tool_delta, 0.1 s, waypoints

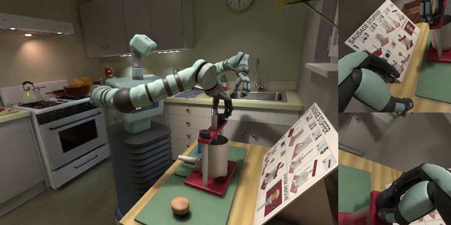R 194 223 685, 0 100 3, 90 -1 43, 27, tips 13 18 104, 18 58 105, 4 57 105. L 342 187 910, -33 94 -9, -27 0 96, 39, tips 13 -13 104, 18 -65 106, 4 -65 105. Base. Camera 448, -2 28 96, 100 6 0

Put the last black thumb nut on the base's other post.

R500500501501499500485t502518496i499489497m500494498 L500501501500500500501t500500500i500499500m500499500 B500500500
